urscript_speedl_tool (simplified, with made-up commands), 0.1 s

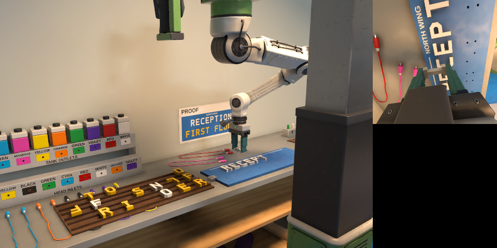R 239 469 1475, 0 100 0, 56 0 -83, 49. Base. Camera 1406, -1 23 97, 100 2 0

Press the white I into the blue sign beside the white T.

speedl(in_tool([0.261, 0.044, -0.008, 0.00, 0.00, 0.00]), a=5)
rq_move(150)
set_base([0.000, 0.000, 0.00])
